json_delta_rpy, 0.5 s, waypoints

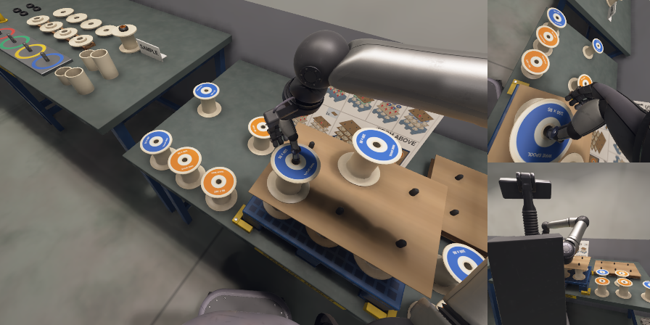R 418 -62 269, -33 -23 -92, 79 47 -40, 57, tips 13 1 105, 17 71 105, 3 71 105, -11 72 102. Base. Camera 122 3 634, 57 4 -82, 7 -100 0

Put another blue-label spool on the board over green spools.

{"arm": {"position": {"x": -0.5, "y": -0.9, "z": 21.6}, "grip": 0.64, "thumb": {"thumb_x": 0.0, "thumb_y": 6.3, "thumb_z": -0.1}, "index": {"index_x": 0.0, "index_y": 0.2, "index_z": 0.0}, "middle": {"middle_x": 0.0, "middle_y": 0.2, "middle_z": 0.0}, "ring": {"ring_x": 0.0, "ring_y": 0.1, "ring_z": -0.1}}}
